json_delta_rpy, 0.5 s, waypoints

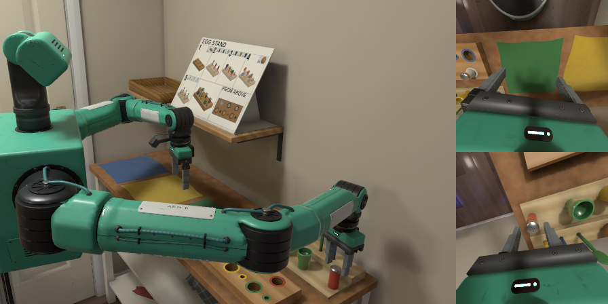R 759 -274 81, -1 1 -100, -13 99 1, 50. L 460 199 179, 0 0 -100, 0 100 0, 110. Base. Camera 116 -977 741, 38 86 -35, 92 -39 3

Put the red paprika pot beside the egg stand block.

{"right": {"position": {"x": 0.3, "y": -0.5, "z": -29.1}, "rotation": {"roll": -0.1, "pitch": 0.0, "yaw": -0.9}}, "left": {"position": {"x": -0.5, "y": 0.1, "z": -0.8}}}
